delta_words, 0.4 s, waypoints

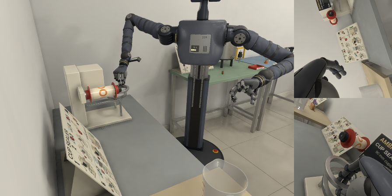R -170 437 1226, -2 96 -30, -27 -29 -92, 8, tips 15 34 124, 24 57 126, 7 59 125, -10 43 56, -22 42 51. L 439 388 841, -31 35 -88, 95 12 -29, 58, tips 15 -10 124, 24 -83 125, 7 -83 125, -10 -40 66, -21 -39 59. Base. Camera 634, -1 40 92, 100 2 0

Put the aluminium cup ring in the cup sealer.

R left 19 down 4 away 11 tipaway 1 cw 5 tipleft 3 close 8t502519493i498489496m499490495r500500500l501499501 L right 0 tipaway 0 close 1t500500500i500500500m500500500r500500500l499500500 B500500501
